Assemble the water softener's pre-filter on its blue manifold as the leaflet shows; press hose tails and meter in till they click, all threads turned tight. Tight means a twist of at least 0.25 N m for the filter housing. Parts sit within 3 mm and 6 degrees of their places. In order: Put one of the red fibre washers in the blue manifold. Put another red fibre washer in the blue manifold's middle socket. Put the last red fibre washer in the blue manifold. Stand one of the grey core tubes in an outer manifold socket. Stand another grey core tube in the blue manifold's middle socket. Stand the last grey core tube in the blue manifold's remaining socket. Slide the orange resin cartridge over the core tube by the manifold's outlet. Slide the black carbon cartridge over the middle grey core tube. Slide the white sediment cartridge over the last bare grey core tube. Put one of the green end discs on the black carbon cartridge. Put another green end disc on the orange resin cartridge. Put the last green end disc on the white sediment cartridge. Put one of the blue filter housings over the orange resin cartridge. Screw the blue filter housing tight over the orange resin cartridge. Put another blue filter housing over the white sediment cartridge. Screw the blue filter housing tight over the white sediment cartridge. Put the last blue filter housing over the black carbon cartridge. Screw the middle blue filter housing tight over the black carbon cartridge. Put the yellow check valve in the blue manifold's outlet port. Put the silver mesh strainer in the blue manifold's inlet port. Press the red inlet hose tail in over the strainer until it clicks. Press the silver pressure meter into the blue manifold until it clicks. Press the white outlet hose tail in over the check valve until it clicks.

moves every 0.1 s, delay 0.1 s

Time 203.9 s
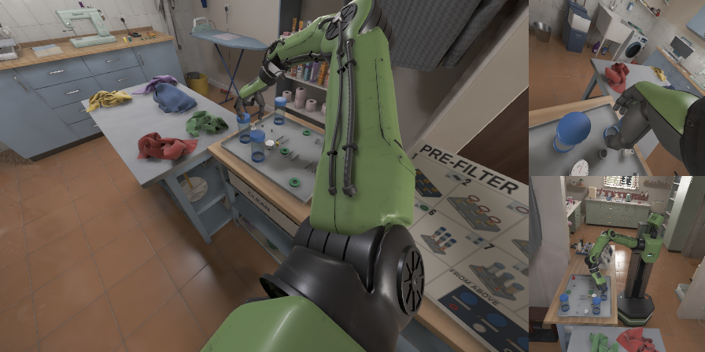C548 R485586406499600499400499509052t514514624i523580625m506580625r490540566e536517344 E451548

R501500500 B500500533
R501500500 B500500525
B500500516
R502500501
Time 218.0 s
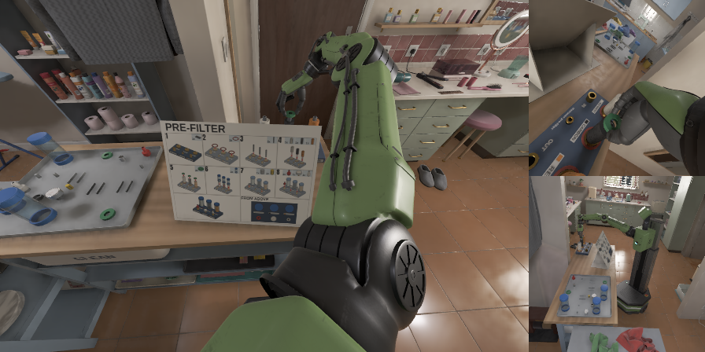C548 R523585411500600500400500491032t515522625i523570625m506569625r490543556e545530346 E451548

Rt500510498i500494499
hold
hold
R500499500
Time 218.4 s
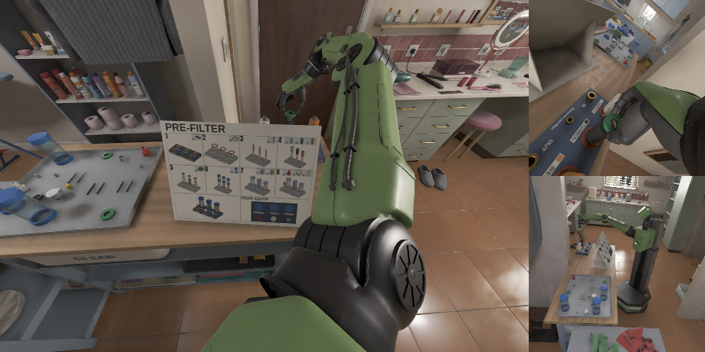C548 R523585411500600500400500492032t514523625i524569626m506570625r490543556e546530346 E451548

hold
hold
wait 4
R500502500498504500500
R499504500496507499500
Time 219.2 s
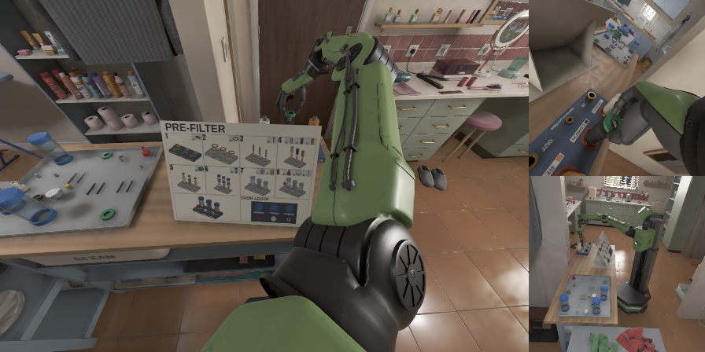C548 R523585412500600499400500494032t514523625i524569626m506570625r490543556e546530346 E451548

R499507500497506499500
R499507501t502510498i499494498
R500505500
hold
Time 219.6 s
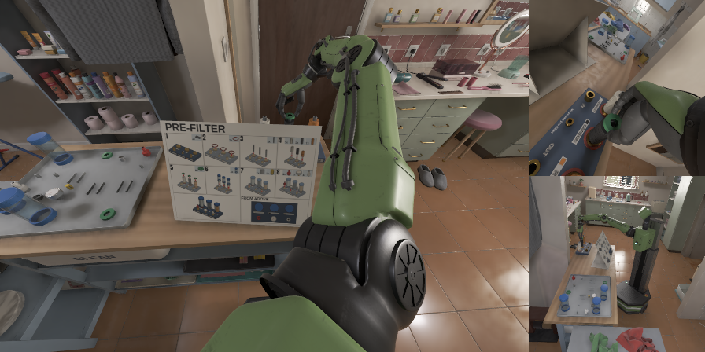C548 R522587412501600496400501499032t514523625i524569625m506569625r490543556e546531346 E451548

R500501500
hold
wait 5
R500504500
R500508500500501500500
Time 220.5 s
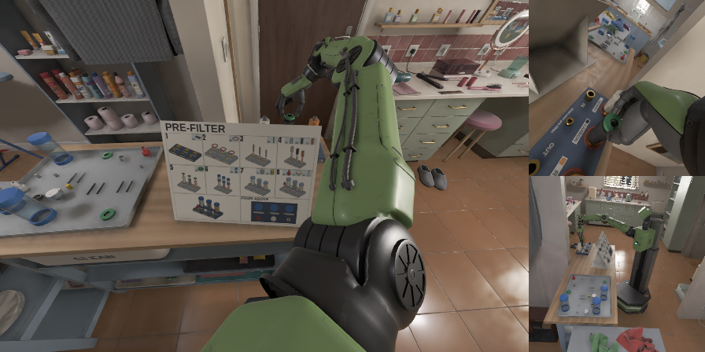C548 R522588412501600497400501499032t514523625i524569625m506569625r490543556e546531346 E451548

hold
R500502500
hold
hold
